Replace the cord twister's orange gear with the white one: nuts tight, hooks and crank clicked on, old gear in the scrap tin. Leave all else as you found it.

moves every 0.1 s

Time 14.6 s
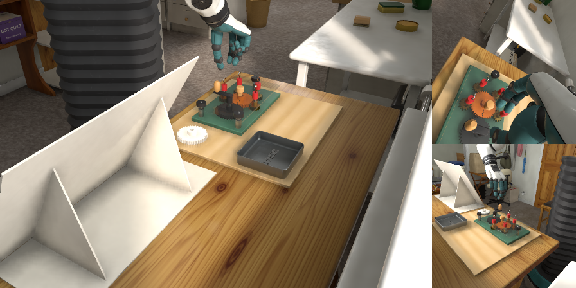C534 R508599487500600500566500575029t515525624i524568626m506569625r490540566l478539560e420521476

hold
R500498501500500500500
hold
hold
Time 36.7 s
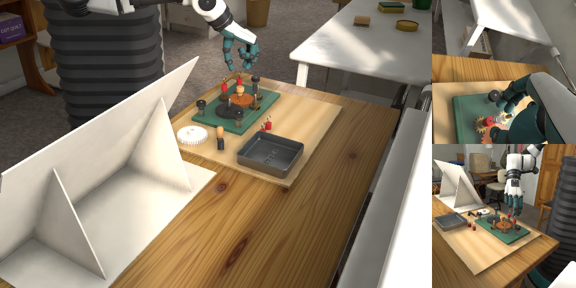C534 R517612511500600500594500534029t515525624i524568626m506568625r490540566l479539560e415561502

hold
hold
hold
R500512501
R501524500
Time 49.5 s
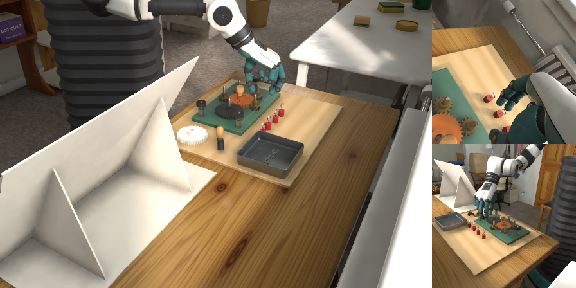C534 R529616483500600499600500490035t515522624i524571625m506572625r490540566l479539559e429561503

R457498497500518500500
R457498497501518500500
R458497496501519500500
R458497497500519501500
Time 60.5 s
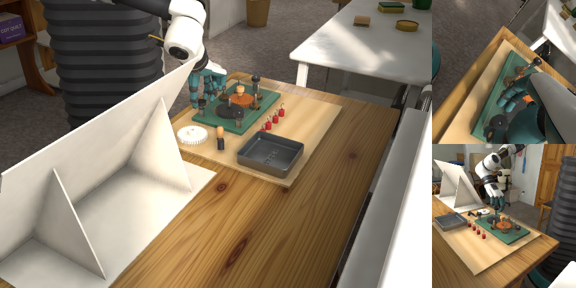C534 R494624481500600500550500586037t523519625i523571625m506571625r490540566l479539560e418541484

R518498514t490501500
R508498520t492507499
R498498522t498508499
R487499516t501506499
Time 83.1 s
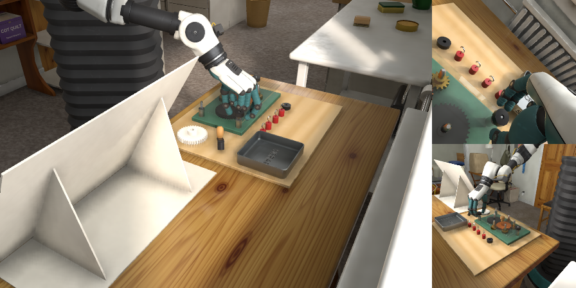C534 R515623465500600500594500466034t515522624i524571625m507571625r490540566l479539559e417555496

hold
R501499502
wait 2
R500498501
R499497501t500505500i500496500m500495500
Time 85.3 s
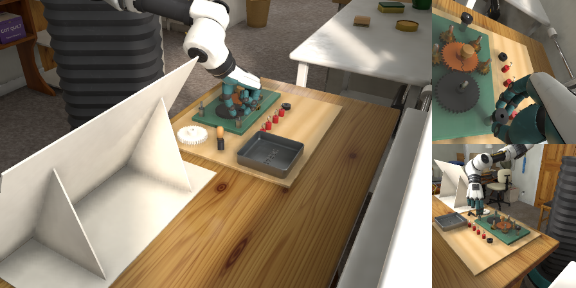C534 R515622465500600500587500550017t516532624i524564625m506563625r490540558l478541552e431547490

Rt499509498i499495499m500495499l500501499
Rt500514495i498493498m500493497r500502499
Rt500519493i498491497m500491496
hold
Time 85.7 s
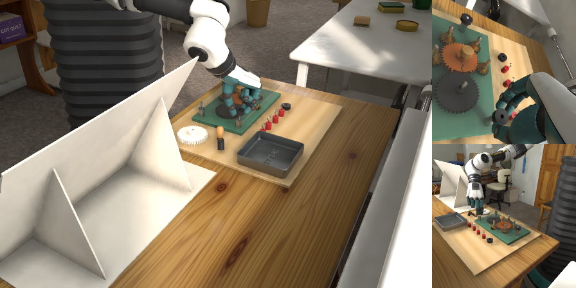C534 R515622465500600500587500550017t515532624i523564625m506563625r490542556l478541551e432546490

R500497502t500521493i499489497m500490496
R500491502t500522492m500489496
R501485503i498489497
R509484510500502500500t501521493i498490497
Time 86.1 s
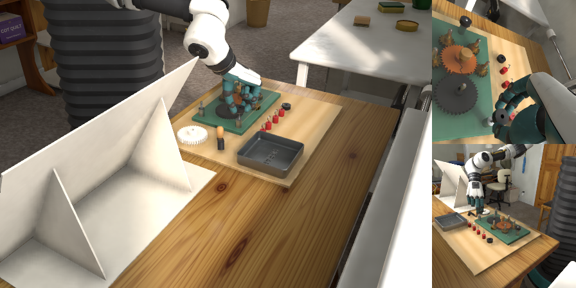C534 R516619465500600500587500550017t514532624i524563625m506563625r490543556l478541551e430545489

R519487520500504500500t501519494i498491497m500490496
R530492531500505500500t502517494i498492497m500491496
R537495537500506500500t501515496i499493498m500492497
R541498540500506500500
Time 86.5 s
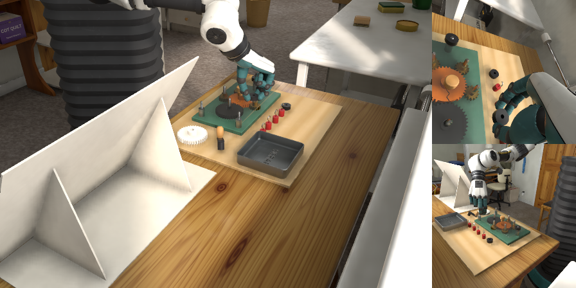C534 R526616476500600500590500544017t514531624i524564625m506563625r490543556l478541551e434551494

R541499540499506500500t501513496i499494498m500493497
R541498540499506500500
R540498539500506500500
R540499539500506500500t501512497m500494498
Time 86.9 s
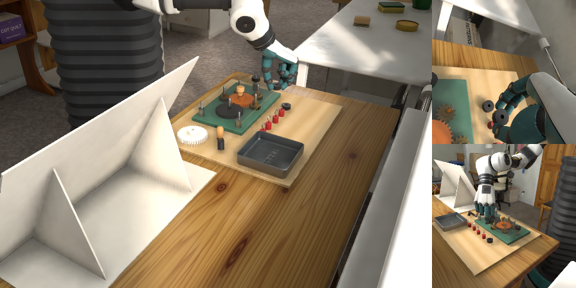C534 R543616491499600500593500536018t514531624i524564625m506563625r490543556l478541551e447559509

R537502537499506500500t502513496m500493497
R526513527499504499500t502517495i498492498m500491497
R514524516t502519493i498491497m500490496
R504532505t502522492i498490497
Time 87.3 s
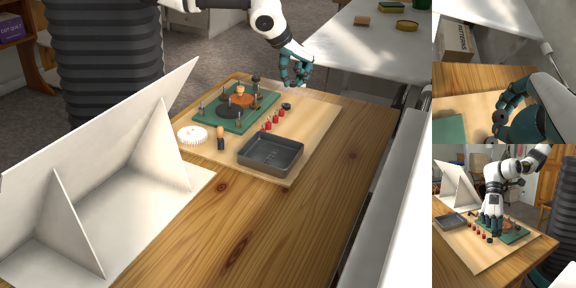C534 R554621502500600500595500531017t515531624i524564625m506563625r490543556l478541551e459560521

R501532502t502520493
R499526500
R498517501t502519494
R499507501
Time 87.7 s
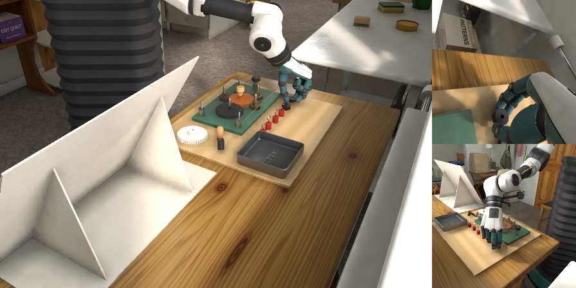C534 R555633503500600500595500531017t515532624i524564625m506563625r490543556l478541551e464558525

R498501501t501512496i499494498m500493497r500501499
hold
Rt501512497i499495499m500495498
Rt501514496i499494498m500494497
Rt501517495i499492498m500492497
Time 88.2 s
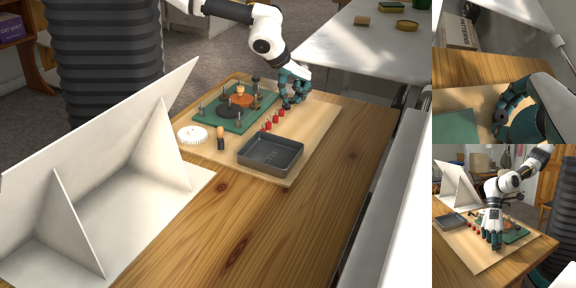C534 R555633503500600500595500531018t515531624i524564625m506563625r490543556l478541551e464558525

Rt501514496i499493498m500493498
R499498501500501500500t500504499i499498500m500498500
Rt500499500i500501500m500501500
Rt500496500i500503500m500503500
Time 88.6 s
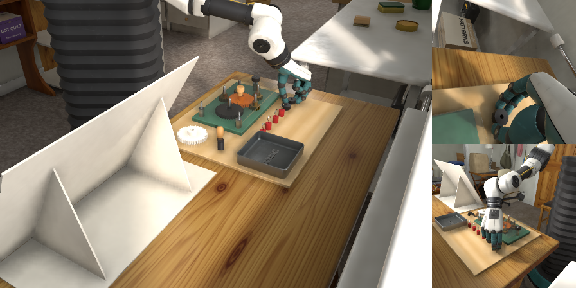C534 R555633503500600500595500530021t515529624i524565625m507564625r490543556l478541551e464558525

R499496501t500495500i500505500m500505500
R499484501500504500500t500493500i500507500m500508500r500498504l500499501
R499469501500510500500i500504500m500505500l501498505
R497460502500515500500t500497500r500498507l500499504
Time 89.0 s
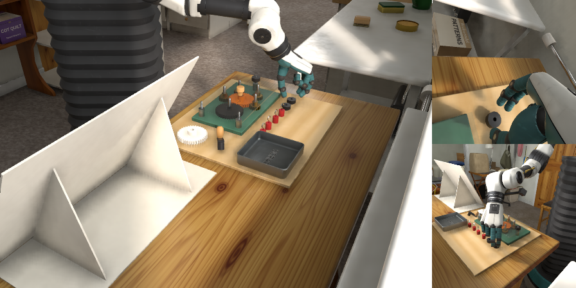C534 R555626503500600500598500522034t515523624i524571625m507571625r490541559l478540554e460561524

R494461504500518500500r500500504l500499503
R486472510500519500500r500500502l500500502
R477483516500519500500r500500502
R469492521500519501500l501500502
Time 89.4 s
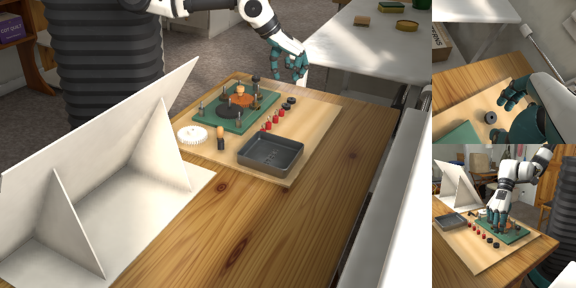C534 R548616507500600500600500496034t515522624i524571625m507571625r490541563l478540557e448568525

R466494523500519500500r500500502
R465496525500519500500r500500502l500500502
R466496524500518500500
R471496520500516501500r500499501
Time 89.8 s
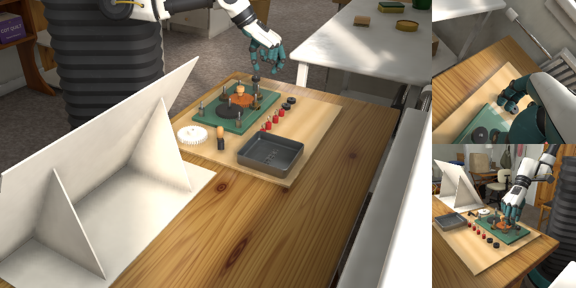C534 R535615516501600500595499470035t515522624i524571625m507571625r490541566l478540559e434575532

R478497515500515501500
R489498509500526501500
R496500504500539501500
R500499502500548500500
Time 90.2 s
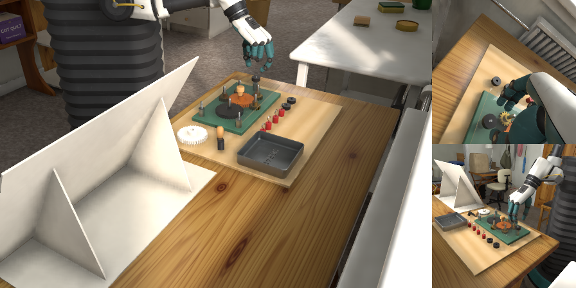C534 R530614518500600501575500434035t515522624i524571625m507571625r490540566l478540559e432577543

R501499501500550500500
R501499501499550501500
R501499501499548501500
R500498501499539501500
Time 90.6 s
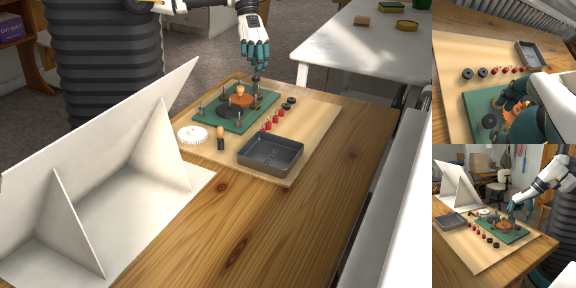C534 R530614518500600500517500401035t515522624i524571625m507571625r490540566l478540559e444575554

R500498501500527500500
R500498501500513500500
R500498501500505501500
R499499501
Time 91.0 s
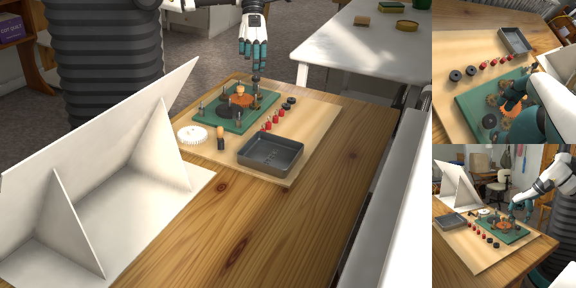C534 R531614518500600500499500400035t515522624i524571625m507571625r490540566l478540559e451573555

R499498501500500500500
hold
hold
R500510500
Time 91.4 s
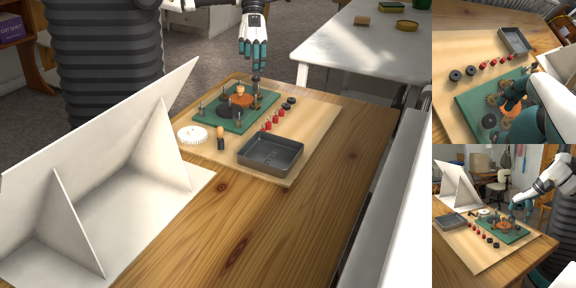C534 R530614519500600500499500400035t515522624i524571625m507571625r490540566l478540559e451573555

R500520500
R500522500
R500516501
R499508501
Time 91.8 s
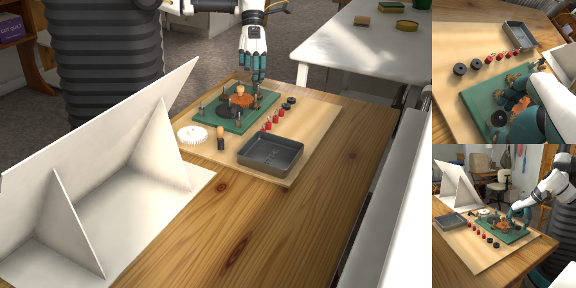C534 R531623518500600500500500400035t515522624i524571625m507571625r490540566l478540559e451573555

hold
hold
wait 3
Rt500505500i500496500m500495500
R500499501500499500500
